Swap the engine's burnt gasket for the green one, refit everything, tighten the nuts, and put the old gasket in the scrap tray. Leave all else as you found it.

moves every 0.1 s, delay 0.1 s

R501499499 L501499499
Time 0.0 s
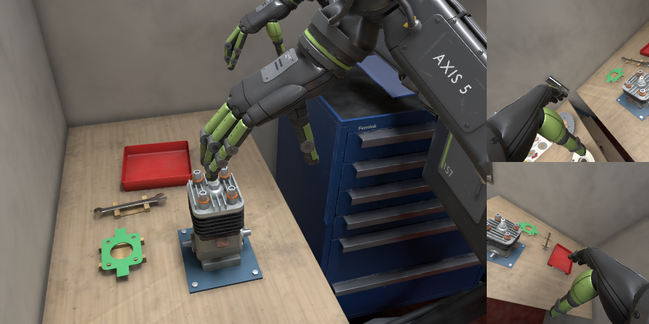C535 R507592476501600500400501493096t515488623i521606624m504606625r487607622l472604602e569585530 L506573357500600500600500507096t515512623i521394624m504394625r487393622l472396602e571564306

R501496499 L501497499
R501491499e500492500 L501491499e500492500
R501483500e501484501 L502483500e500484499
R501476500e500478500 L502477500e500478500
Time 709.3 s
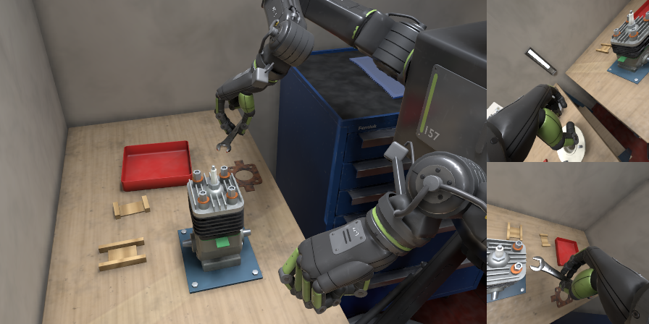C535 R494615447499600502407499538009t515534624i524558625m506559625r490543556l478542551e523560512 L526618342500600500600500500018t517477606i517430608m506456574r490460566l479461560e602572283

R476488502500470500500
R469494502500461500500
R465497502500457500500
R465498502500457501500
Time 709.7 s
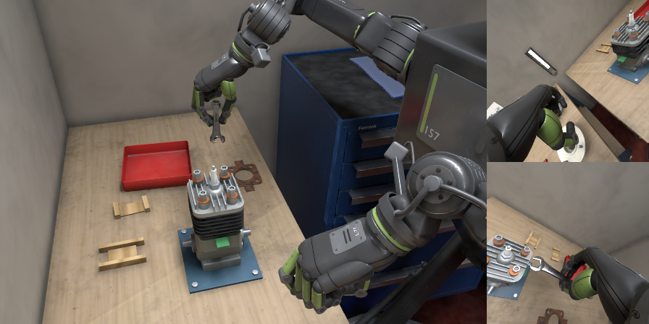C535 R482610447499600502401499489009t515534624i524558625m506559625r490543556l478542551e531566521 L526617342500600500600500500018t517477606i517430608m506456574r490460566l479461560e602572283

R467499502500460501500
R469499501500462501500e499499499
R474499501499468501500
R480498500499475501500
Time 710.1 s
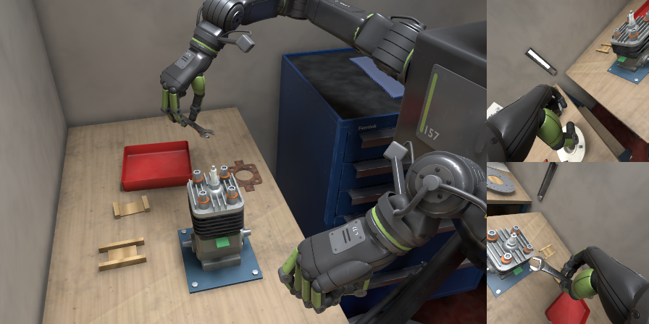C535 R469610448497600501420499441009t515534624i524558625m506559625r490543556l478542551e533570524 L526617342500600500600500500018t517477606i517430608m506456574r490460566l479461560e602572283

R489498500499484501500
R497498500
hold
hold
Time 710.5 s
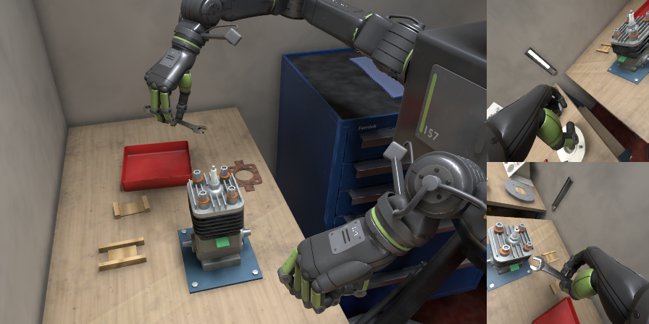C535 R463609448496600499437497423009t515534624i524558625m506559625r490543556l478542551e531569523 L526618342500600500600500500018t517477606i517430608m506456574r490460566l479461560e602572283

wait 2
R501499500
R502499502 L500499501 B500500502
R503498505501501500500 L499499503500501500500 B500500505
R504498507501502500500 L498499504500502500500 B500499508
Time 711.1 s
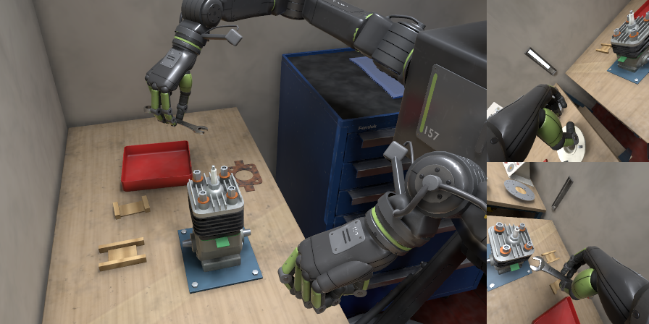C535 R463610448496600499436497423009t515534624i524558625m506559625r490543556l478542551e531570523 L526618342500600500600500500018t517477606i517430608m506456574r490460566l479461560e601572283

R504498509500502500500 L496499505500502500500 B500499511
R505499513500503500500 L495499507500503500500 B500499513
R506499515500503500500 L494499508500503500500 B500499515
R507498516500503500500 L494499509500503501500 B501499517
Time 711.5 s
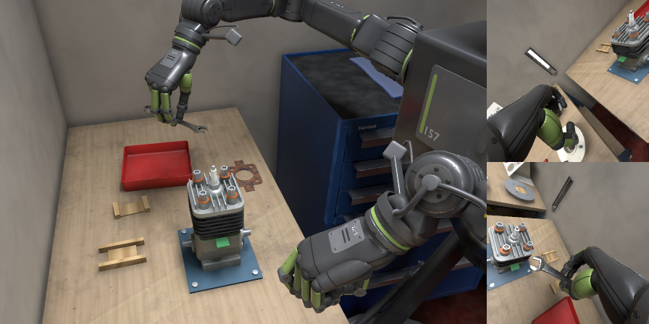C535 R463610448496600500436497423009t515534624i524558625m506559625r490543556l478542551e531572523 L526617342501600500600499499018t517477606i517430608m506456574r490460566l479461560e602571284

R507498518500504500500 L493499510500504501500 B501499519
R508498519500504500500 L492500511500504500500 B500499521
R508498519500504500500 L492500512500505500500 B500498522
R509498521501504500500 L492499512500505500500 B500498522
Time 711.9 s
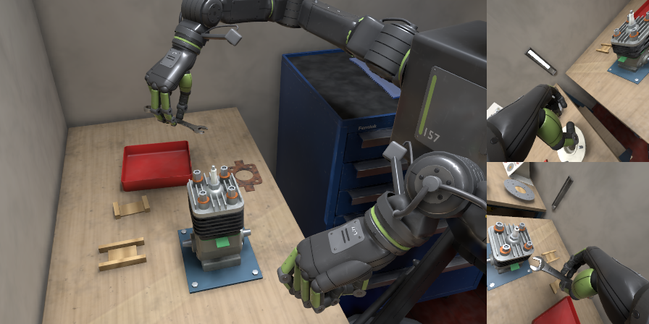C535 R463610448496600499436497423009t515534624i524558625m506559625r490543556l478542551e530576523 L526618342500600500600500500018t517477606i517430608m506456574r490460566l479461560e604571286

R508499521501505500500 L491499512500504500500 B500499522
R508499520500505500500 L491499511500504500500 B500499522
R508498519500504500500 L492499510500504501500 B501498522
R508498518500504500500 L493499510500504501500 B501498521
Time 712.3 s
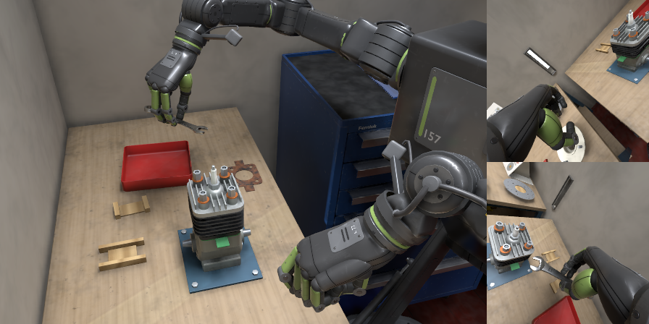C535 R463610449496600500436497423009t515534624i524558625m506559625r490543556l478542551e528581523 L526618342501600499600499500018t517477606i517430608m506456574r490460566l479461560e606571288

R507498518500504500500 L493499510500504500500e489497504 B500499519
R506498516500503500500 L493499509501504500500e490496504 B500499517
R507498514500503500500 L495499508500503501500 B500499516
R506499511 L496499506500502500500 B500499513
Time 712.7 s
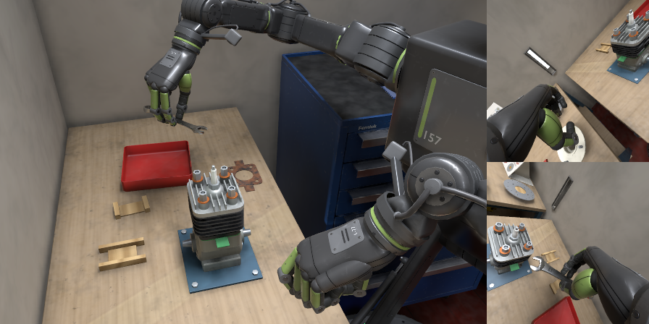C535 R463610448496600499436497423009t515534624i524558625m506559625r490543556l478542551e527585522 L526618342501600500600499499018t517477606i517430608m506456574r490460566l479461560e608570290

R504499509501502500500e505510502 L497499505500502500500 B500499510
R503498507e503508501 L498499504 B500500508
R503498504500501500500e502502501 L499499502 B500500505
R503499501 L501499500
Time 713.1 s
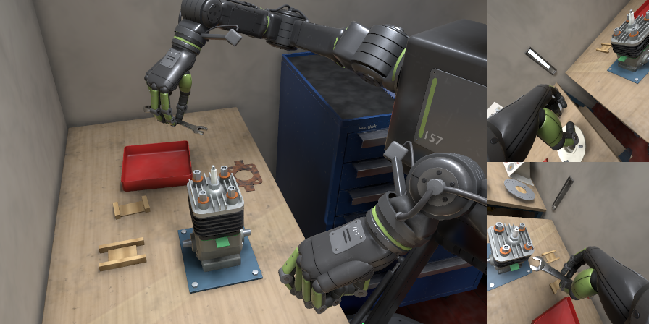C535 R463609448496600500437497423009t515534624i524558625m506559625r490543556l478542551e526589520 L526618342500600499600500500018t517477606i517430608m506456574r490460566l479461560e609570291

hold
L501498500500501500500
L501499500
hold
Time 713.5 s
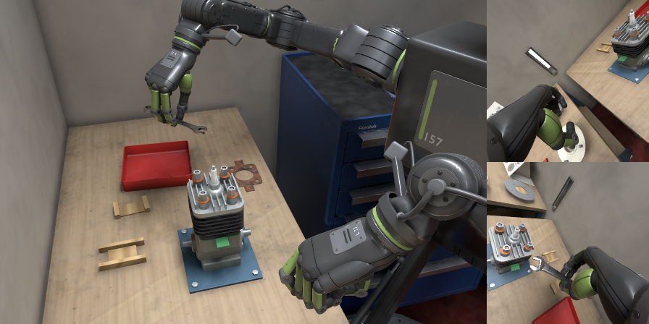C535 R463610448496600500436497423009t515534624i524558625m506559625r490543556l478542551e526589521 L526617342500600499600500500018t517477606i517430608m506456574r490460566l479461560e609570292

hold
hold
R502497500 L502498500
Rt500510496i499497499e498504499 Le500502501
Re496508498 Le500505501
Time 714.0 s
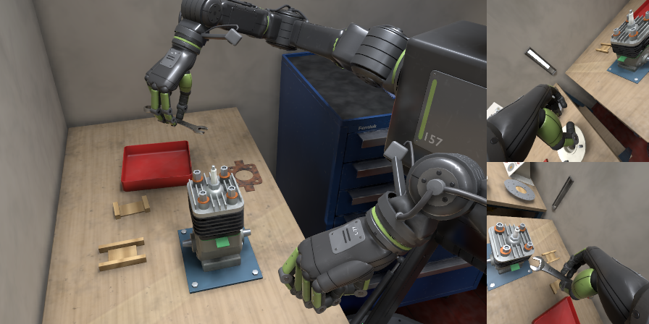C535 R463609448496600500437497423009t515534624i524558625m506559625r490543556l478542551e526589521 L526617342500600500600500499018t517477606i517430608m506456574r490460566l479461560e609570292

Re495511497 Le499508501
Re494510497 Le499507501
Re494511497 Le500508502
R501499500e493514496 Le500510502
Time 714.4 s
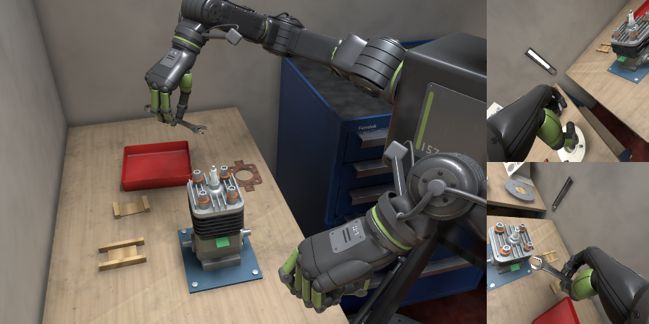C535 R463609448496600500437497423009t515534623i524559625m506559625r490543556l478542551e524593520 L526617342501600500600499499018t517477606i517430608m506456574r490460566l479461560e609573292

R501498500e493514496 Le499510502
Re494510496 Le499508502
Re495509497 L501499499e499508502
R501499500e496508497 Le499507502
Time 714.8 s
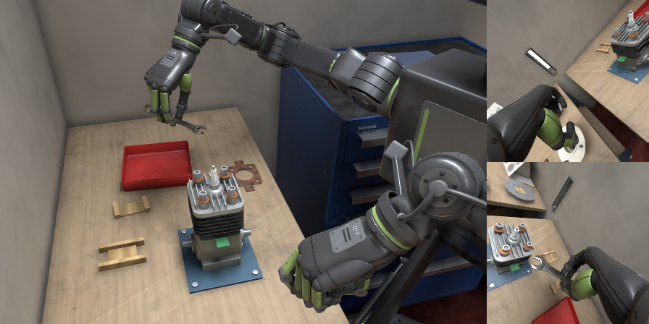C535 R463609448496600500437497423009t515534623i524559625m506559625r490543556l478542551e521599518 L526617342500600500600500499018t517477606i517430608m506456574r490460566l479461560e610577293

R501499499e497505498 Le499504502
L501499500
R502499500
hold
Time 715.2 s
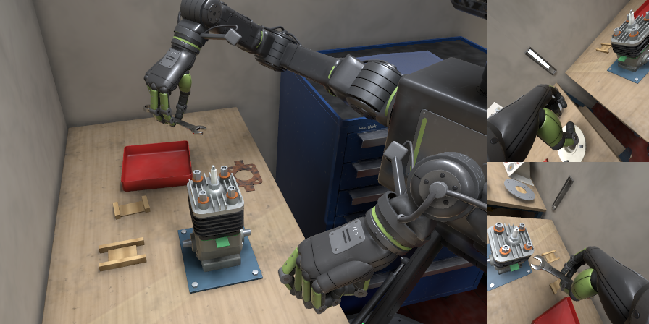C535 R463609448496600500437497423009t515534623i524559625m506559625r490543556l478542551e520601517 L526617342501600499600499499018t517477606i517430608m506456574r490460566l479461560e610580293

hold
hold
R492500500500491500500
R481502501500480500500
R472512502500471500500
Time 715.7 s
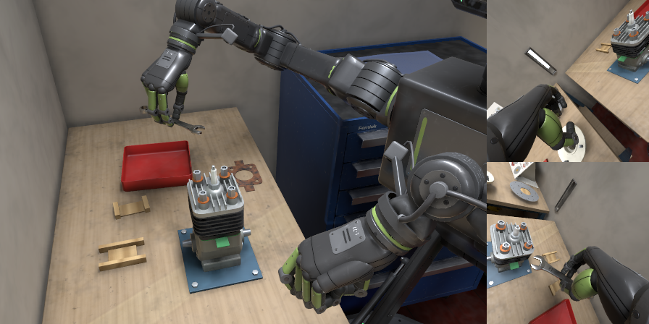C535 R460610448496600500444498417009t515535623i524559625m506559625r490543556l478542551e520600517 L526617342501600499600499499018t517477606i517430608m506456574r490460566l479461560e610580293

R468525502500467500500t500509498i499495499m500495498
R470540501500469501500
R474550501500472501500
R476554502500474501500
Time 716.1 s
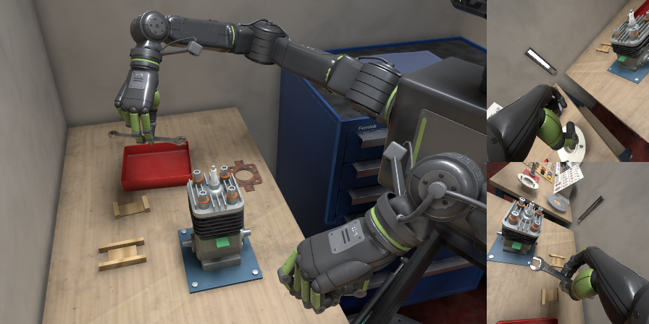C535 R446624448497600498487498401009t515534624i523558625m507559625r490543556l478542551e512594510 L526618342501600499600499499018t517477606i517430608m506456574r490460566l479461560e610580293

R476554502500475501500
R476554502500479501500
R477552502500485502500
R483544502500491502500
